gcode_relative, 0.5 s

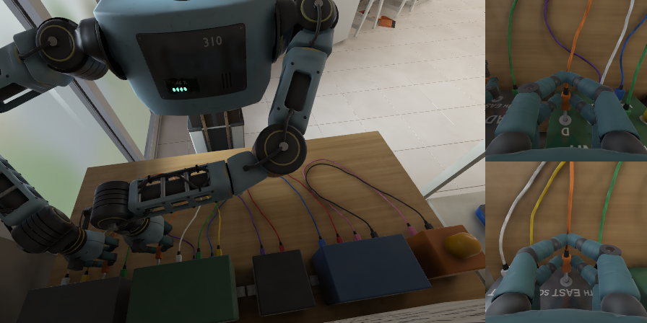R 351 -333 49, 0 0 -100, -2 100 0, 0, tips 18 -3 128, 19 7 129, -19 12 131, -19 -11 131. L 352 -172 104, 0 0 -100, -1 100 0, 0, tips 18 4 131, 19 -5 132, -19 -12 131, -19 11 131. Base. Camera 548 39 674, -59 5 -81, 13 99 -4

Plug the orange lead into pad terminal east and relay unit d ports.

T1 G91 G1 X25.1 Y0.0 Z-0.7
T2 G91 G1 X25.2 Y-0.3 Z0.5
M100 (base) -0.2 -0.1 -0.1
